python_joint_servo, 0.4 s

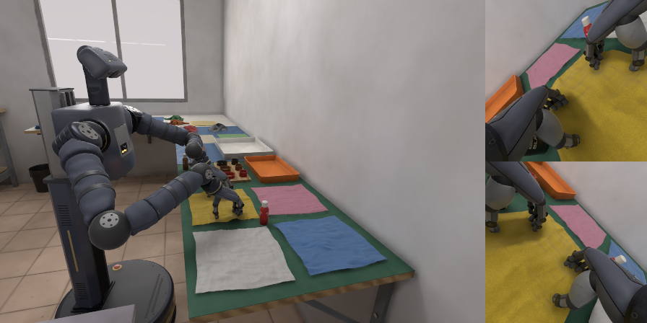R joints 45 48 -50 113 52 -67 24, 528 -161 15, -1 5 -100, 87 49 1, 63, tips 16 9 124, 21 86 125, 5 89 125, -12 86 122, -27 88 109. L joints 64 23 -80 113 31 -88 78, 496 -7 15, 1 -5 -100, -99 11 -2, 66, tips 15 -6 125, 21 -86 126, 4 -88 125, -12 -86 122, -28 -88 109. Torso joints 604. Base. Camera 518 -1020 522, 8 94 -33, 100 -7 3
right.servo_j([0.781, 0.842, -0.881, 1.964, 0.914, -1.161, 0.417])
right.gripper.move(0.063)
right.move_thumb(0.016, 0.009, 0.124)
right.move_index(0.021, 0.086, 0.125)
right.move_middle(0.005, 0.089, 0.125)
right.move_ring(-0.012, 0.086, 0.122)
right.move_little(-0.027, 0.088, 0.109)
left.servo_j([1.114, 0.399, -1.393, 1.965, 0.539, -1.534, 1.364])
left.gripper.move(0.066)
left.move_thumb(0.015, -0.006, 0.125)
left.move_index(0.021, -0.086, 0.126)
left.move_middle(0.004, -0.088, 0.125)
left.move_ring(-0.012, -0.086, 0.122)
left.move_little(-0.028, -0.088, 0.109)
torso.move(0.604)
base.move(0.000, 0.000, 0.000)

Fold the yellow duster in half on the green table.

right.servo_j([0.779, 0.842, -0.881, 1.961, 0.915, -1.159, 0.414])
right.gripper.move(0.068)
right.move_thumb(0.014, 0.005, 0.124)
right.move_middle(0.004, 0.089, 0.126)
right.move_little(-0.027, 0.089, 0.109)
left.servo_j([1.114, 0.399, -1.393, 1.963, 0.538, -1.533, 1.364])
left.gripper.move(0.030)
left.move_thumb(0.016, -0.031, 0.122)
left.move_index(0.021, -0.073, 0.125)
left.move_middle(0.004, -0.079, 0.124)
left.move_ring(-0.012, -0.078, 0.122)
left.move_little(-0.028, -0.081, 0.109)
